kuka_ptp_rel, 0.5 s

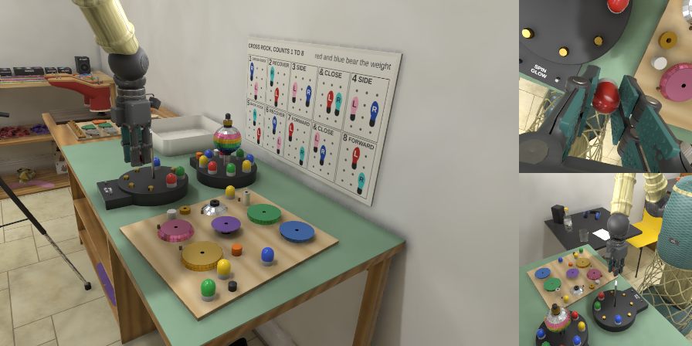R joints 155 3 22 122 -20 -37 35, 591 -67 977, 0 0 -100, -1 -100 0, 24. Torso joints 567. Camera 214 -872 1305, 66 64 -39, 71 -70 5

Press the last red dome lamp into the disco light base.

PTP_REL {A1 -4.72, A2 -7.65, A3 6.25, A4 -8.63, A5 3.49, A6 -2.04, A7 4.75}
GRIP(0.0)
